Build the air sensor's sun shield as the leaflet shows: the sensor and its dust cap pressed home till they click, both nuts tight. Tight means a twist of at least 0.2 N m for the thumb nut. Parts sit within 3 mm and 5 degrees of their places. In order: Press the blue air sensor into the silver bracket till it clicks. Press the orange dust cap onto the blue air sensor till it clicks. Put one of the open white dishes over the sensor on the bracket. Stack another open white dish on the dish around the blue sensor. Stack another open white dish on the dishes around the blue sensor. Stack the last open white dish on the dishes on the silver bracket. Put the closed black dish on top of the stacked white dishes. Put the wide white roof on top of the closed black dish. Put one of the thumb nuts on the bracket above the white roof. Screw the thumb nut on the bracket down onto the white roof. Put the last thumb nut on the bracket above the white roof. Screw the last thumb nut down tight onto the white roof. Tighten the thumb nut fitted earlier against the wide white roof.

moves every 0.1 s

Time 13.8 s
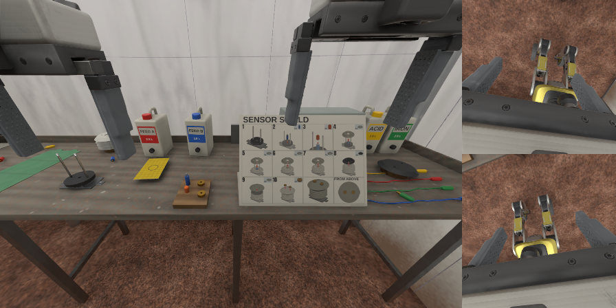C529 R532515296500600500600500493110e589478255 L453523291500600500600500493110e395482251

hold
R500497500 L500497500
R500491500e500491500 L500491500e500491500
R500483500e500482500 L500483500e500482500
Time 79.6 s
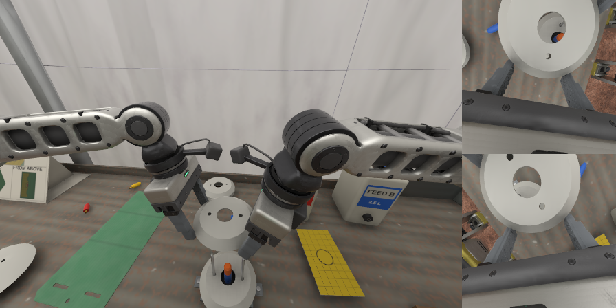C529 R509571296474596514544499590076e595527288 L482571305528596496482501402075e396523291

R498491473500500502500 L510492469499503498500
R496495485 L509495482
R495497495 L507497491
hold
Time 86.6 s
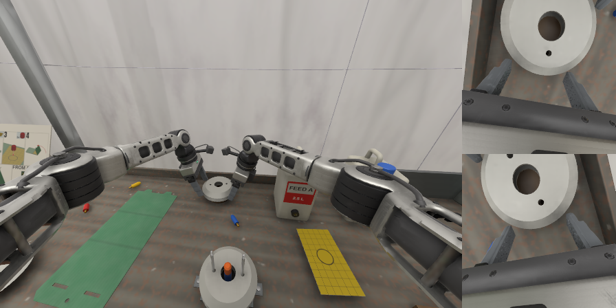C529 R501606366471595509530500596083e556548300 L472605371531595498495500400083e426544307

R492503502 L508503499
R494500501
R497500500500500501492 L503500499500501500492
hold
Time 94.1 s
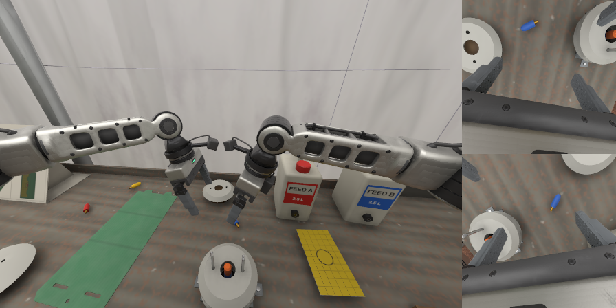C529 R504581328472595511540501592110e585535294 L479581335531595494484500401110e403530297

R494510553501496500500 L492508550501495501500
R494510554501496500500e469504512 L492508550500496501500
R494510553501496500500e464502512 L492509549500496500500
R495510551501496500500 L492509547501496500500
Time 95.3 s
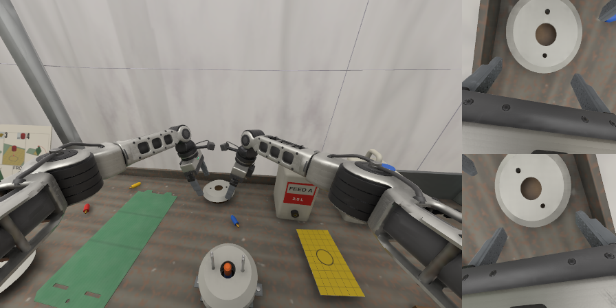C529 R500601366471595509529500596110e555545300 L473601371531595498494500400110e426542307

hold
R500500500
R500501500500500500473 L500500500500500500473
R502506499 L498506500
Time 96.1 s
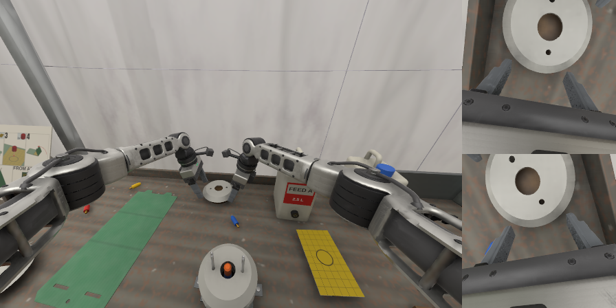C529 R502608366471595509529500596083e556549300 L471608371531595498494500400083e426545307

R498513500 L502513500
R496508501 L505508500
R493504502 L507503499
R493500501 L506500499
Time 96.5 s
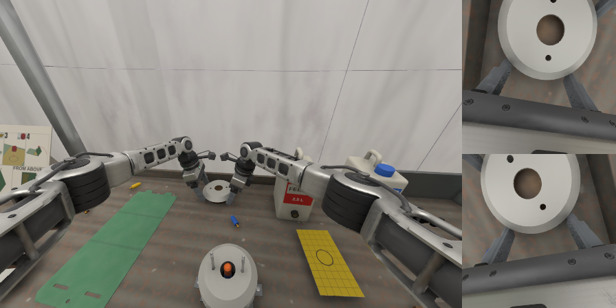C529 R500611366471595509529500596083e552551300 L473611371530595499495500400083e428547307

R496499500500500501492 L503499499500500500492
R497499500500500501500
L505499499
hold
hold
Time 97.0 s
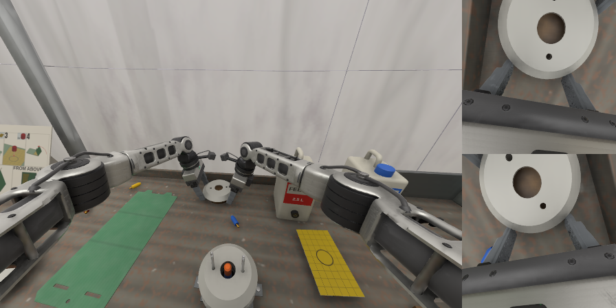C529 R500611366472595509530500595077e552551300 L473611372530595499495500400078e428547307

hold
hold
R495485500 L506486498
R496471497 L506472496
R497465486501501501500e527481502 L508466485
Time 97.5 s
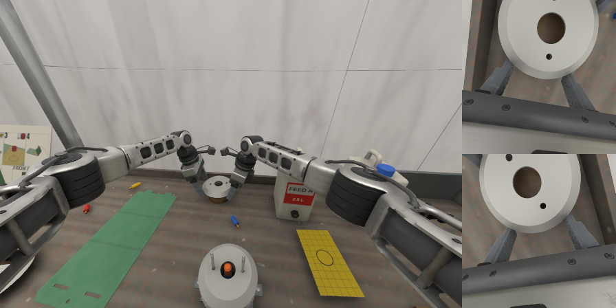C529 R500604365472595509530500595077e554548300 L473604371529596499495501400078e426544307

R498467473500503501500 L509468473500503499500e472480494
R499471462500503501500 L511472462499504499500e468480491
R501475454500504502500 L513475455499505498500
R502478449500504502500 L514478450499505498500
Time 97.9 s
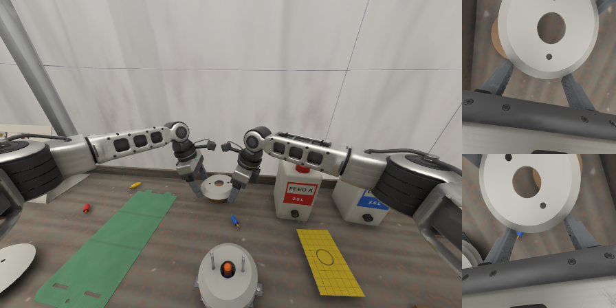C529 R502593349472596511535500594076e572541299 L475593355530596498491501400077e413536303

R501478447500504502500 L514478448499506499500
R501477447500504502500 L513479448499506499500e478487487
R501477448500504502500 L513479448499506498500e482486488
R501478448500504501500e519486491 L514479448499505498500
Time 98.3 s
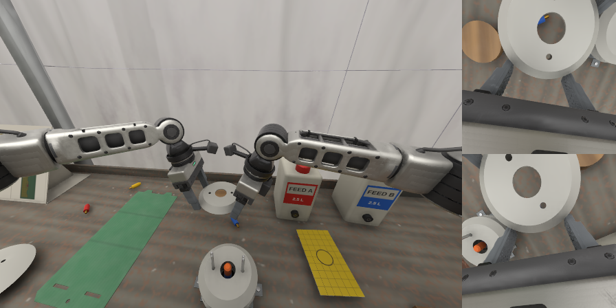C529 R505584326473595513541499591076e586536294 L478584335529596497484501401077e403531297

R501478448500504501500e517485491 L514479448498505498500
R501477449500504502500e515484491 L514479448498506498500
R501479448500504502500 L514479448499506498500
R500479450500503502500 L514479449499505498500
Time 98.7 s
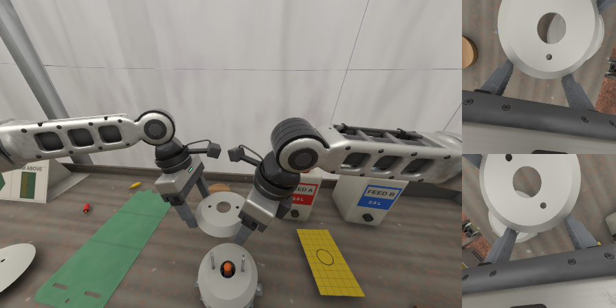C529 R507575304475596515547499588076e592530290 L481575314529596495478501402077e398526293

R500479451500503502500 L513480450499505498500
R499482459500503502500 L512483457498505498500
R498486469500502502500 L511487466
R497492483 L509492478499503498500
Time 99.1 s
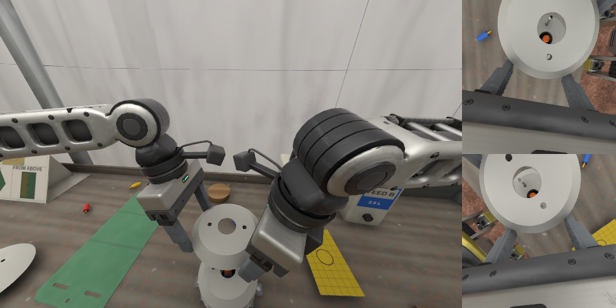C529 R509569288476596515551499586076e594524288 L483569299528596493474501403077e397522291

R496496494 L507497489499502498500
hold
hold
R494501502 L505501497
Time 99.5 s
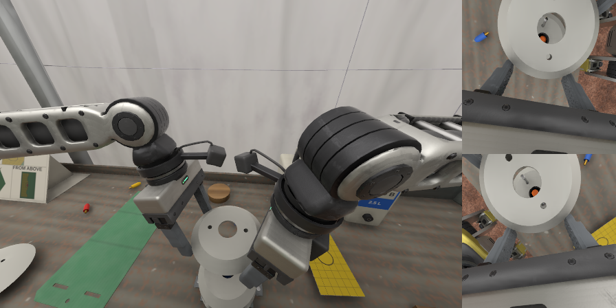C529 R509568287476596515551499586076e594523288 L483568298528596493474500404077e397522291

R494509501 L505510496
R494518501 L505519496
R494523501 L505524496e500508502
R494523501 L505524496
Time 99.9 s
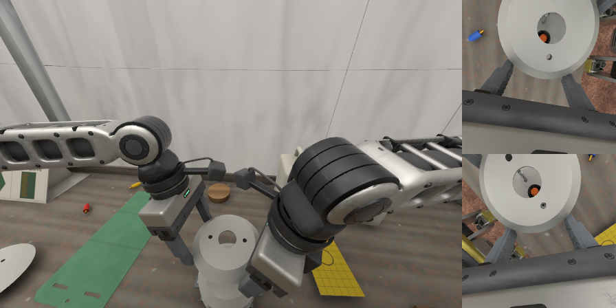C529 R509576286476596515551500586076e594527288 L483576298528596492474500404077e396525291

R494520501 L505521496
R494515501e499507502 L506516496
R494510502 L506511496
R495507502 L506508497
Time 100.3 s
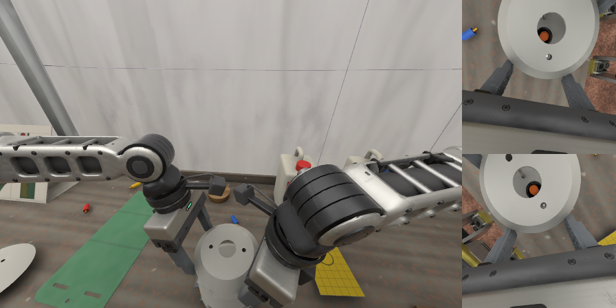C529 R509583286476596515551500586076e594530289 L483583298528596492474500404077e396528292

R495506502 L506507497
R495505502 L506506497
R494503502
L505501497
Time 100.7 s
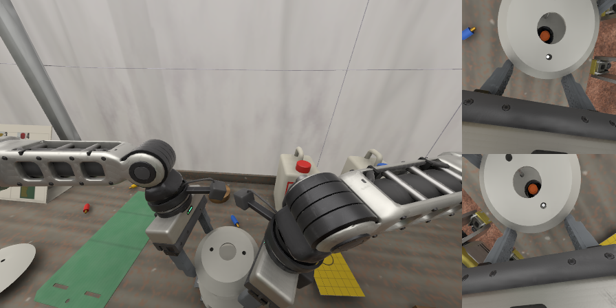C529 R509585286476596515551500586076e594532289 L483585298528596492473500404077e396529292

hold
hold
R495511502 L506512497
R495523502 L506524497
R495527502 L505527497
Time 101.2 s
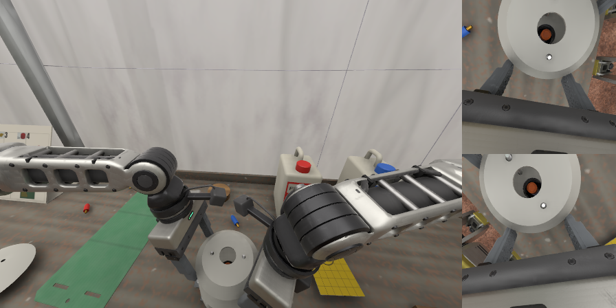C529 R509590286476596515551500586076e594535289 L483590298528596492473500404077e396532292

R494523502 L505523497
R495517502 L505517496
R495510502 L505512497
R495504502
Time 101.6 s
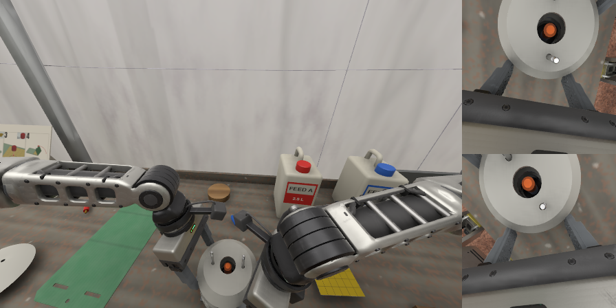C529 R509598286475596515551500586076e594541289 L483598298528596492474500404077e397536293

L505502497
hold
hold
R495500502501499502534 L505501497499501499533
hold
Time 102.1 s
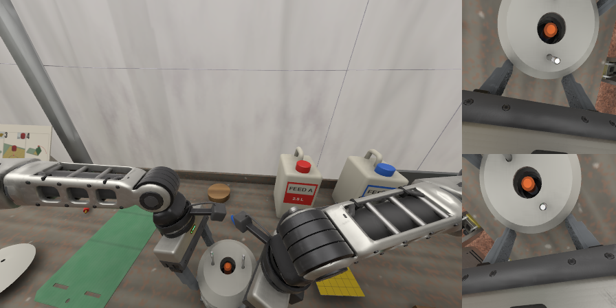C529 R508598287474595516551499586093e594541289 L484598297529595492473500404092e397536293

hold
hold
R500493499 L500492499
R500481500 L500479500e497487498
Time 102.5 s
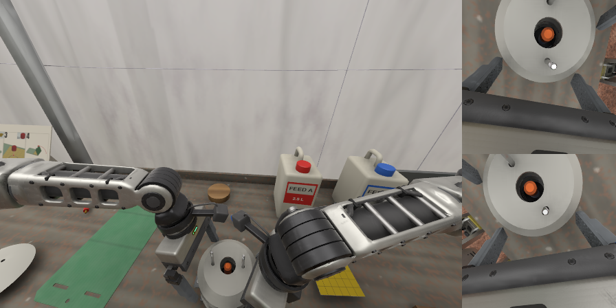C529 R508597287474595516551500586110e593540289 L485597297529595491472500404110e397536293

R500467500 L500465500e497479497
R500457500 L500454500
R502452503499497500500e503468495 L502448502500497500500
R504451509499493499500e507472493 L503446506500493500500
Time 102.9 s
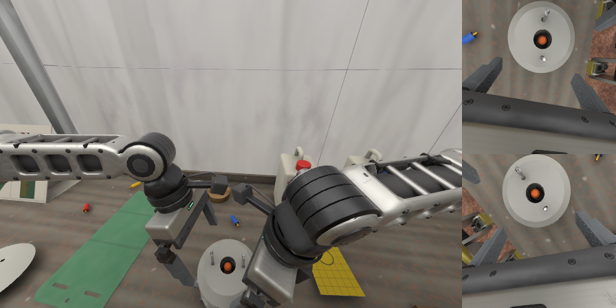C529 R508580287473595515549500587110e594530289 L485579297530595492474500403110e397526292

R506453516500487499500e510479491 L506447509500489501500
R509457522500481499500e510487491 L507448512500485502500
R511459526500478499500e507493494 L508448513500483502500
R512460528499477499500e501494498 L508450513500482501500
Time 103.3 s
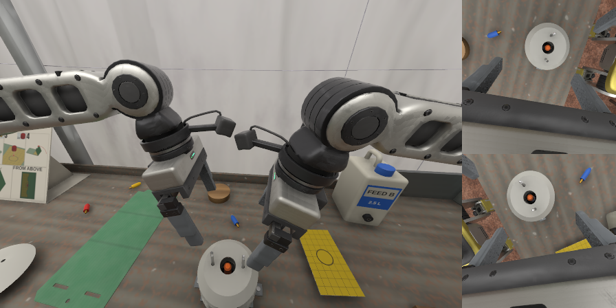C529 R512561296472596508526500597110e597523285 L487556302528596498495500400110e401514292

R512461527500478499500 L507458511500484501500
R511462526500478499500 L505468509500488501500
R510468522500481499500 L503480506500493501500
R507477517500486499500
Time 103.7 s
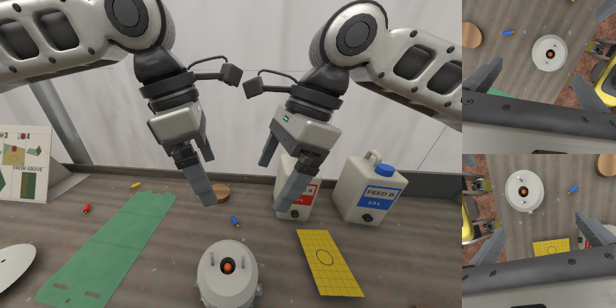C529 R517545307472596498495501600110e595520286 L490542306527596503513500401110e406506291

R504486511501492499500
R502494505501496499500
L500500500
R500500500
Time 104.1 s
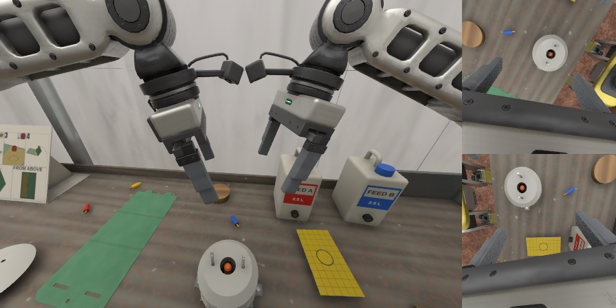C529 R518541310473596496487500599110e593519287 L490541306527596503513500401110e406506291

hold
B500500502
B498500506
B497500513
B495500521
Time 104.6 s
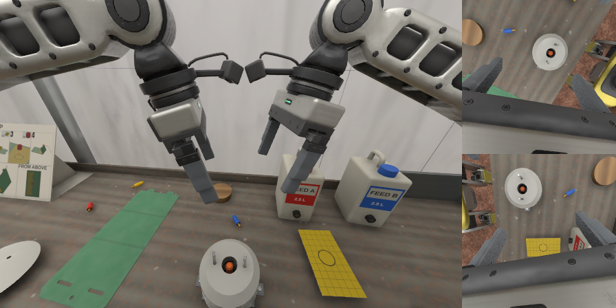C529 R518541309473596496487500599110e593519287 L490541306527596503513500401110e406506291

B494500528
B492500534
B491500541
R499500500 B489499547
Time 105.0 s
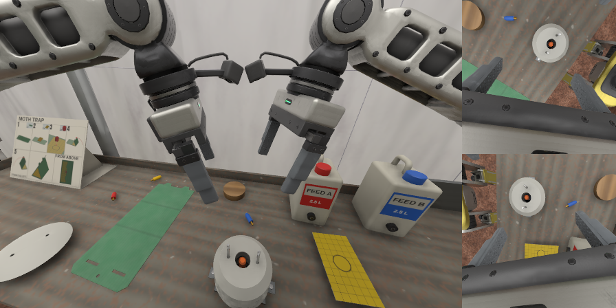C529 R518541309473596496487500599110e593519287 L490541306527596503513500401110e406506291

B488499553
B487499558
L499500499 B486499563
B484499568
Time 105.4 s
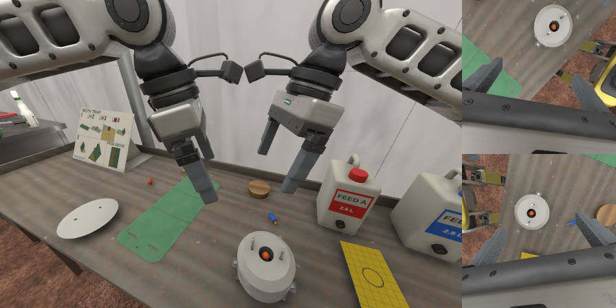C529 R518541310473596496487500599110e593519287 L490541306527596503513500401110e406506291

B483499572
R499500499 B483499575
B482499578
B482499581
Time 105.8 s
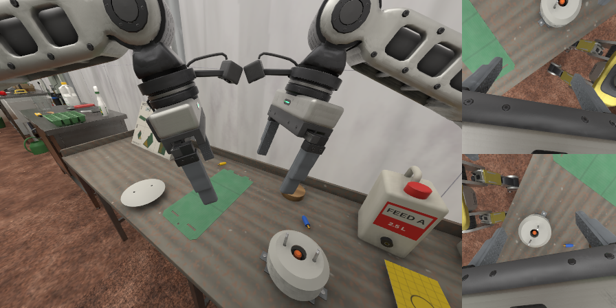C529 R517541309473596496487500599110e593519287 L490541305527596503513500401110e406506291

B481499583
B481498585
L500500500 B480498585
B481498585
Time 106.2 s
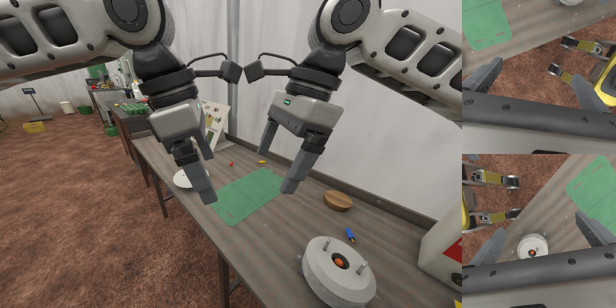C529 R517541309473596496487500599110e593519287 L490541306527596503513500401110e406506291

B481499584
B481499584
B481499582
B482498579
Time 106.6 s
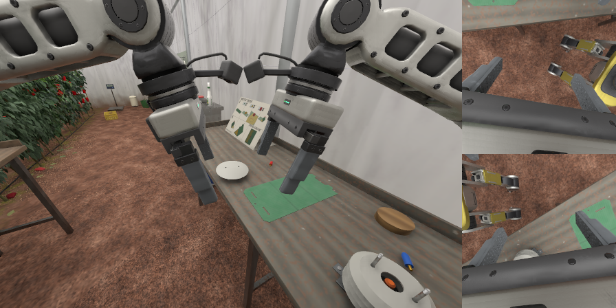C529 R517541309473596496487500599110e593519287 L489541306527596503513500401110e406506291

B483498576
B484499573
B484499569
R500500500 B485499565
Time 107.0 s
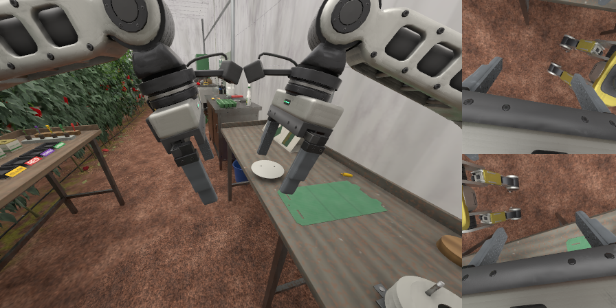C529 R517541309473596496487500599110e593519287 L489541306527596503513500401110e406506291

L501500500 B486499560
B488500555
B489500549
B490500543
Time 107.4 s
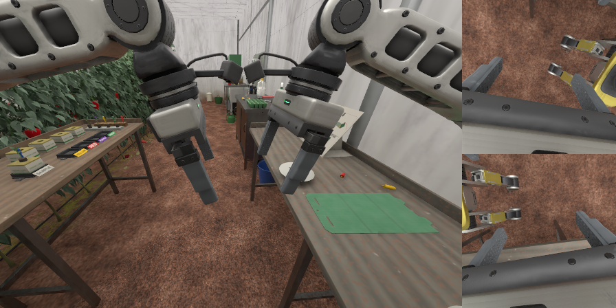C529 R517541310473596496487500599110e593519287 L490541306527596503513500401110e406506291

R501500500 B492500536
B493500529
B495499523
L501500500 B496499516
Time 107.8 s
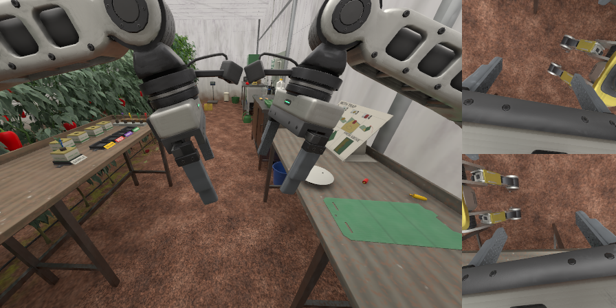C529 R518541310473596496487500599110e593519287 L490541306527596503513500401110e406506291

R501500500 B498500509
R501500500
B497500500
B492500499
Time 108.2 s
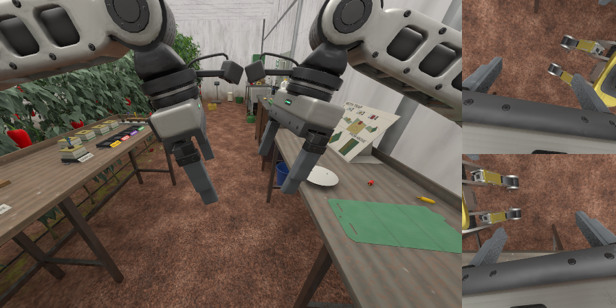C529 R518541309473596496487500599110e593519287 L490541306527596503513500401110e406506291

B486500500
B481500500
B477500500
B473500500
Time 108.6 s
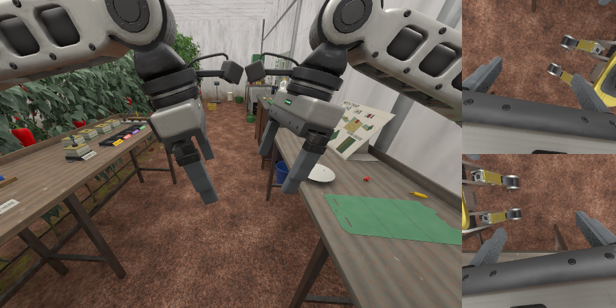C529 R518541309473596496487500599110e593519287 L490541306527596503513500401110e406506291

B469500500
B464500500
B460500500
B456500500
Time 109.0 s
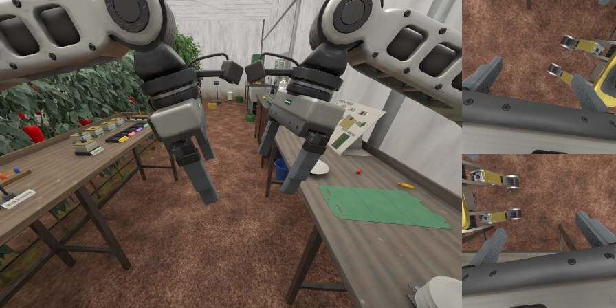C529 R518541309473596496487500599110e593519287 L490541306527596503513500401110e406506291

B452500500
B448500500
B445500500
B442500500
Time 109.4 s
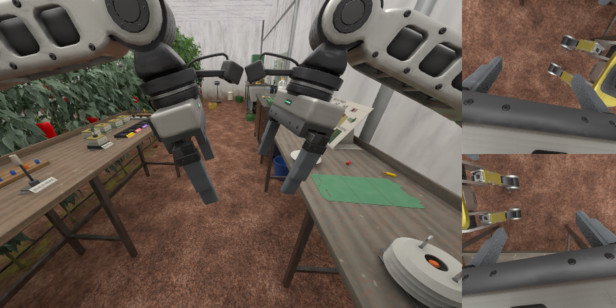C529 R518541309473596496487500599110e593519287 L490541306527596503513500401110e406506291

B440500500
B437500500
B434500500
B431500500
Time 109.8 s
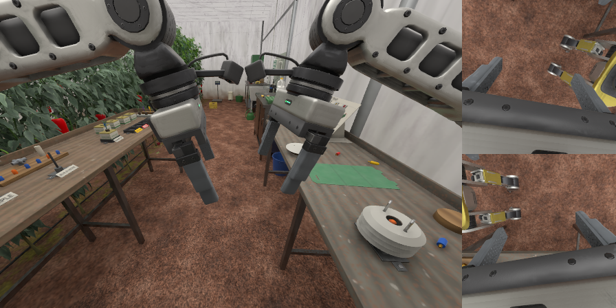C529 R518541309473596496487500599110e593519287 L490541306527596503513500401110e406506291

B429500500
B428500500
B427500500
B426500500
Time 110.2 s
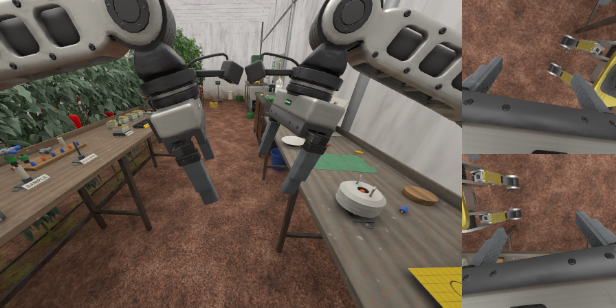C529 R518541309473596496487500599110e593519287 L490541306527596503513500401110e406506291

B425500500
B424500500
B424500500
B424500500
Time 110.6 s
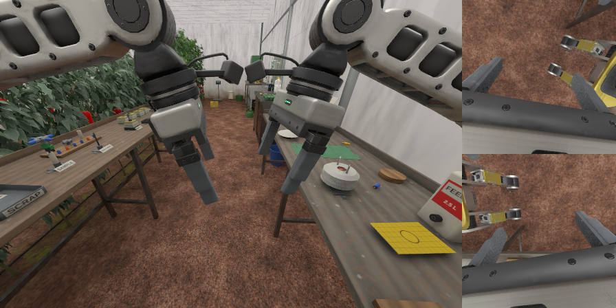C529 R518541309473596496487500599110e593519287 L490541306527596503513500401110e406506291

B424500500
B425500500
B426500500
B428500500
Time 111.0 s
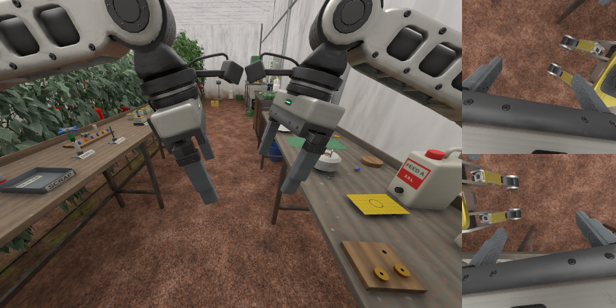C529 R518541309473596496487500599110e593519287 L490541306527596503513500401110e406506291

B429500500
B431500500
B433500500
B435500499
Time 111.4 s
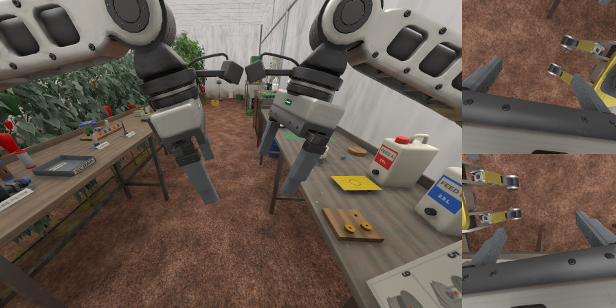C529 R518541309473596497487500599110e593519287 L490541306527596504513500401110e406506291

B438500499
B441500500
B444500501
B447500500
